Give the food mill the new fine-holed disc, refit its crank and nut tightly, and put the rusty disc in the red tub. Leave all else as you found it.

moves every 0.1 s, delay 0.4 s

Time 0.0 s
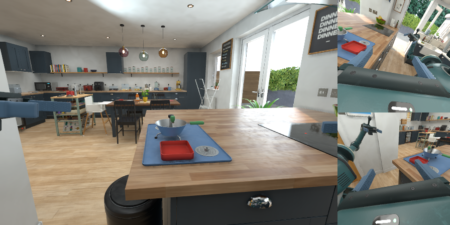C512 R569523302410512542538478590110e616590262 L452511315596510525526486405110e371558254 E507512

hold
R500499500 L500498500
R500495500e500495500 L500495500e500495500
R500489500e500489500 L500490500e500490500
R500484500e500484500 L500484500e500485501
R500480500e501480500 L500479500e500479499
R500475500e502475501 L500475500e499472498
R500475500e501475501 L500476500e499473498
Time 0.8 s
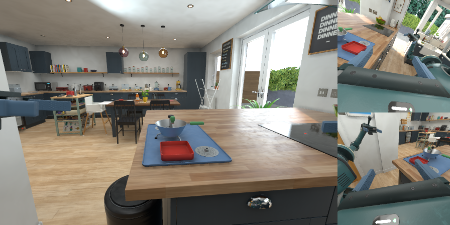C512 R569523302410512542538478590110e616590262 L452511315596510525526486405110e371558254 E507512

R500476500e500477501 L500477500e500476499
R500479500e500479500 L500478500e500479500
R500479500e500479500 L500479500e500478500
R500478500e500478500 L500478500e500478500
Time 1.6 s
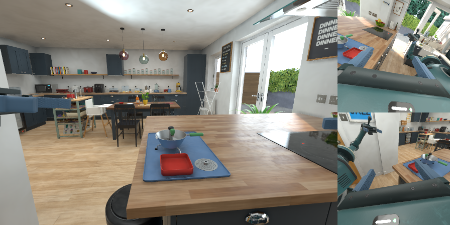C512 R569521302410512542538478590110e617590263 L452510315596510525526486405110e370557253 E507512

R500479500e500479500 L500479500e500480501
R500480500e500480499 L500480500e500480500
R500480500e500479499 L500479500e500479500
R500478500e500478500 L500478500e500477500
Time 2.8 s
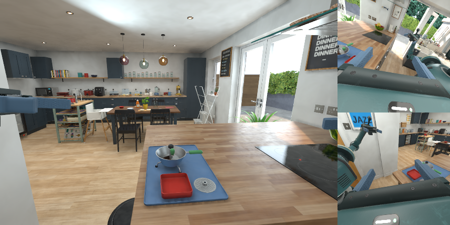C512 R569521302410512542538478590110e617590263 L452510315596510525527486405110e370557253 E507512

R500495500 L500495501e501496502
hold
hold
hold
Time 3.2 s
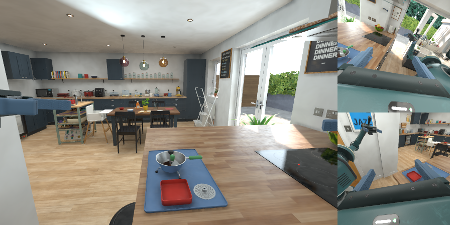C512 R569523302410512542538478590110e617590262 L452511314596510525526486405110e371558254 E507512

R500499500
hold
E502512
E506539
E511571
E514596
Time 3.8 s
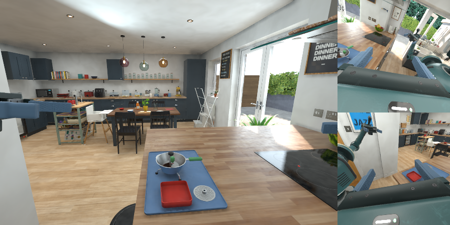C512 R569523302410512542538478590110e616590262 L452512315596510525526486405110e371558254 E507512

E515600
E512582
hold
hold
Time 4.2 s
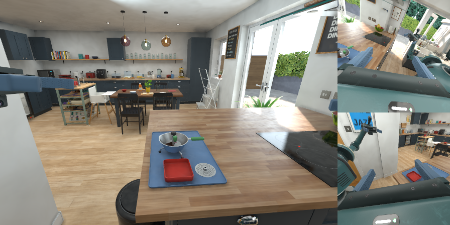C521 R571519301411512544541478589110e617586259 L455507316597510523524486404110e372554258 E509522

hold
hold
hold
hold
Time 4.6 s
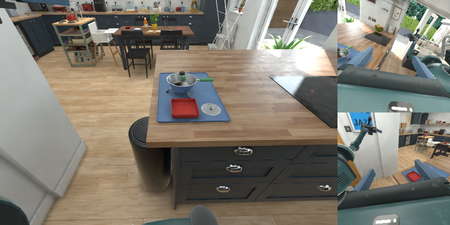C540 R575512299413512548545478586110e618579256 L459500321598510518519486403110e373547266 E511540

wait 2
B501502498
B503506495
B505510492
B508514489
B509517486
L500500500 B511520483
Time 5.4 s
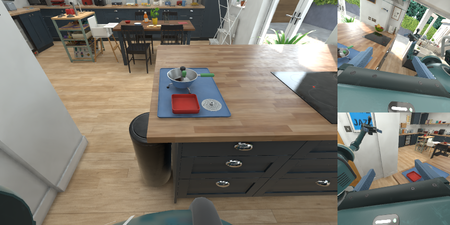C541 R575511299413512549545478586110e618578256 L459500321598510518519486403110e373546267 E511541

B513523481
B515525479
B516528476
B517531474
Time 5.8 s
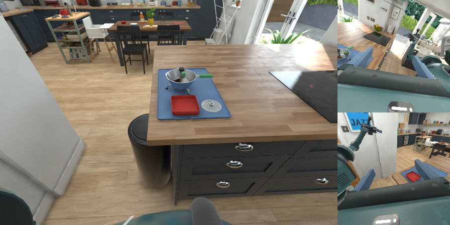C541 R575511299413512549545478586110e618578256 L459500321598510518519486403110e373546267 E511541

B518533472
B519534471
B520536469
B522538468
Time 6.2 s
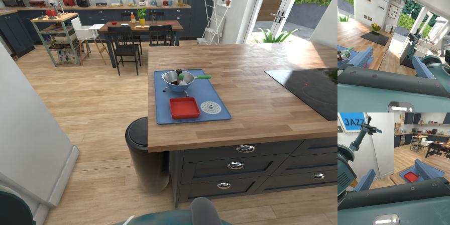C541 R575511299413512549545478586110e618578255 L459500321598510518519486403110e373546267 E511541

B522539467
B523540467
B523540466
B523540466
